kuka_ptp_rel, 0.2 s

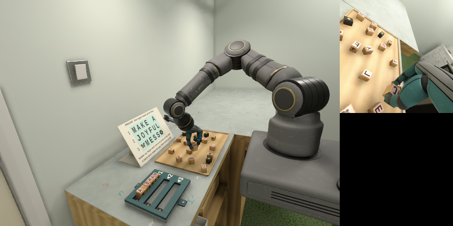R joints 43 60 62 113 109 -89 -3, 391 -29 74, 3 4 -100, -51 -86 -5, 11, tips 13 22 104, 13 54 105, 6 37 54. Torso joints 573. Base. Camera 126 595 452, 49 -81 -31, -87 -49 -7

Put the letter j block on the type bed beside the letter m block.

PTP_REL {A1 -8.05, A2 4.60, A3 0.42, A4 -9.94, A5 8.72, A6 -1.43, A7 14.96}
GRIP(0.0)
SET_torso({t1 0.9})
